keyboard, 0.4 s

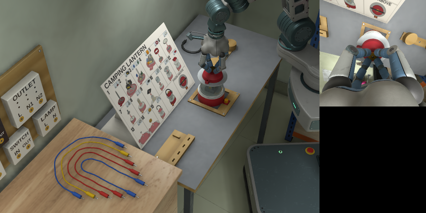R 173 1203 1334, 0 100 0, 86 0 51, 18, tips 0 -19 156, 18 0 157, 0 18 157, -18 0 157. Base. Camera 1370, -2 73 68, 100 3 0

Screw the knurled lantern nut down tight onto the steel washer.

> z16 thumb 0 -27 7 index 32 0 14 middle 0 32 15 ring -33 1 15
